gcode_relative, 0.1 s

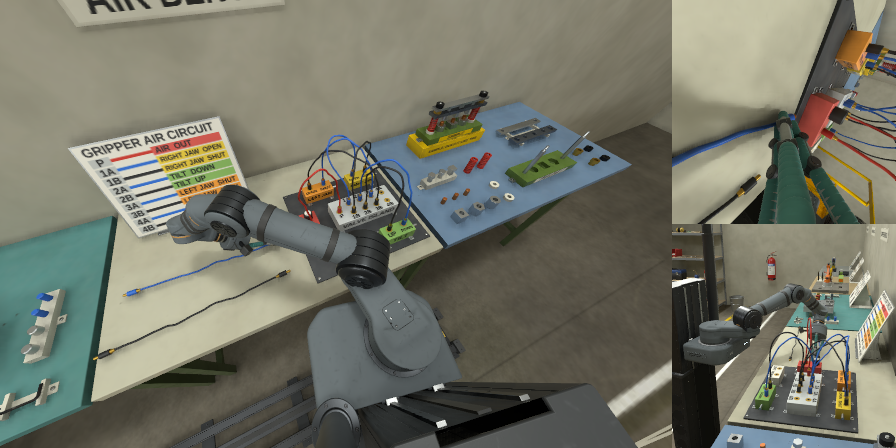R 466 252 20, 14 -73 -67, 91 -17 38, 11. Base. Head -13 55. Camera 10 153 715, 56 -13 -82, -22 -98 0

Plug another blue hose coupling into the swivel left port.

G91 G1 X-1.7 Y-2.7 Z5.0 A2.5 B-0.1 C-0.5 S0.0
